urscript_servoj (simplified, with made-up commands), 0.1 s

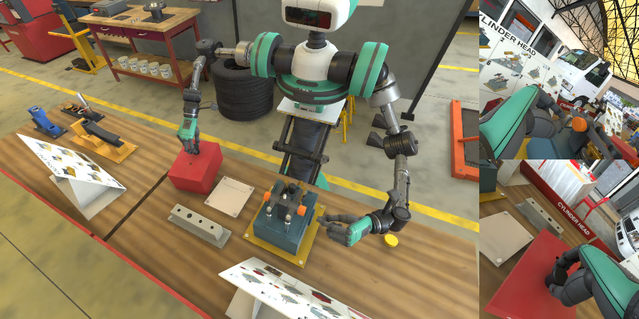R joints 30 90 -32 119 72 -50 25, 465 -351 961, -1 -1 -100, 98 18 -1, 22, tips 15 28 124, 24 64 126, 6 65 126, -10 40 60, -21 40 54. L joints 24 37 -8 77 128 -53 -15, 575 226 989, 5 -99 -16, -97 -1 -26, 0, tips 13 -42 123, 18 -53 125, 7 -44 68, -10 -42 60, -22 -40 55. Torso joints 276. Base. Camera 963 234 1647, -55 -40 -73, -49 86 -10
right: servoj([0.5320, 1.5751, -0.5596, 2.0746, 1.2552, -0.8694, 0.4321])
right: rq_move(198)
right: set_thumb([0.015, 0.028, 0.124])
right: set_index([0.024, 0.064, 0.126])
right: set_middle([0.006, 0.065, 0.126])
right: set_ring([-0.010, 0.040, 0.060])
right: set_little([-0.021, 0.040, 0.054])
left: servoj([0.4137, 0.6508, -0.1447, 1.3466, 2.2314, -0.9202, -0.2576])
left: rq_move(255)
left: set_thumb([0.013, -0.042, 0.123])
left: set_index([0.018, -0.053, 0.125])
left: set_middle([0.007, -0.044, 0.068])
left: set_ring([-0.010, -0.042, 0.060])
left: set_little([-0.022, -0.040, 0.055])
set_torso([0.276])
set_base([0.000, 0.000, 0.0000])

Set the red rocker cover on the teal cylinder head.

right: servoj([0.6073, 1.4896, -0.4936, 2.1307, 1.2217, -1.0419, 0.5000])
right: rq_move(238)
right: set_thumb([0.017, 0.051, 0.116])
right: set_index([0.021, 0.049, 0.121])
right: set_middle([0.006, 0.051, 0.120])
right: set_ring([-0.010, 0.041, 0.058])
right: set_little([-0.021, 0.040, 0.052])
left: servoj([0.4125, 0.6508, -0.1432, 1.3450, 2.2329, -0.9222, -0.2596])
left: set_thumb([0.014, -0.045, 0.122])
left: set_index([0.018, -0.051, 0.125])
left: set_ring([-0.010, -0.041, 0.059])
left: set_little([-0.021, -0.040, 0.054])
set_base([0.000, 0.000, -0.0003])
